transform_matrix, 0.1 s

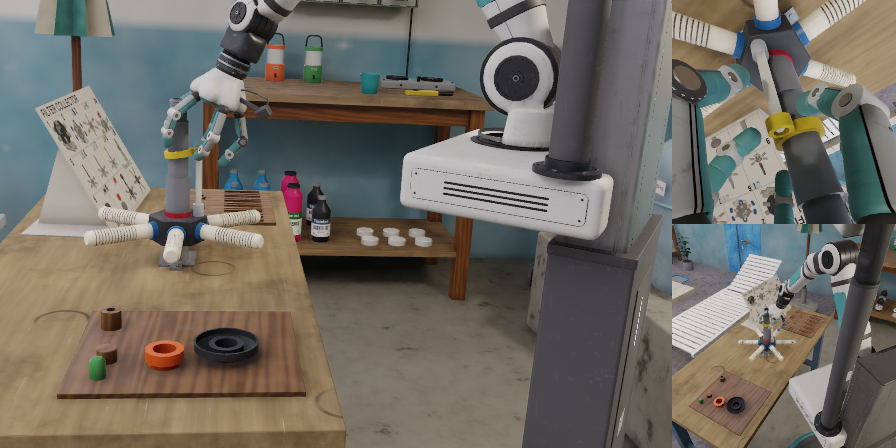R 625 92 209, 32 23 -92, 74 55 39, 102, tips 0 -55 147, 27 -9 147, 36 49 147, -36 49 146, -27 -9 147. Base. Camera -267 1235 482, 44 -85 -27, -88 -47 6
matrix: -0.592 0.740 0.319 0.625 0.806 0.545 0.230 0.092 -0.004 0.393 -0.919 0.209; gripper: 0.102; thumb: 0.000 -0.055 0.147; index: 0.027 -0.009 0.147; middle: 0.036 0.049 0.147; ring: -0.036 0.049 0.146; little: -0.027 -0.009 0.147
base: 0.000 0.000 0.000

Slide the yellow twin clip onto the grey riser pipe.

matrix: -0.583 0.748 0.316 0.624 0.812 0.538 0.227 0.092 0.000 0.389 -0.921 0.214; index: 0.028 -0.009 0.147; middle: 0.036 0.050 0.147
